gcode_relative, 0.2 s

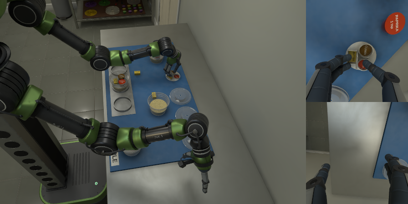R 665 -421 149, 0 0 -100, -20 98 0, 126, tips 0 -75 146, 12 74 147, -12 74 147. L 730 235 53, 0 0 -100, 88 47 0, 26, tips 0 22 146, 12 -21 146, -12 -21 146. Base. Camera 429 -709 985, 12 61 -78, 98 -17 2

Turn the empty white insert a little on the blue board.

T2 G91 G1 X0.1 Y-0.3 Z-1.1 A0.0 B0.0 C0.0 S26.0
